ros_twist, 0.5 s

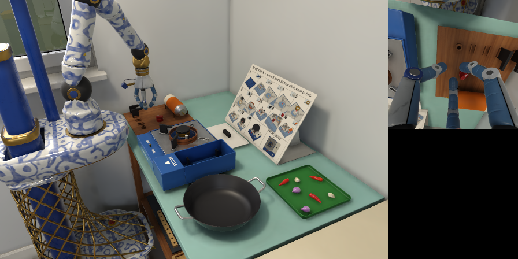R 338 103 130, -3 -3 -100, 35 94 -4, 27, tips 0 -22 147, 19 11 147, -19 11 147. Base. Camera 54 -1198 738, 32 81 -50, 92 -39 -5

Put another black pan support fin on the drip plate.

twist: {linear: {x: -0.041, y: 0.239, z: -0.068}, angular: {x: 0.04, y: -0.03, z: 0.62}}
gripper: {position: 0.028}
thumb: {thumb_x: 0.000, thumb_y: 0.000, thumb_z: 0.000}
index: {index_x: 0.000, index_y: 0.000, index_z: 0.000}
middle: {middle_x: 0.000, middle_y: 0.000, middle_z: 0.000}
cmd_vel: {linear: {x: 0.000, y: 0.000}, angular: {z: 0.000}}
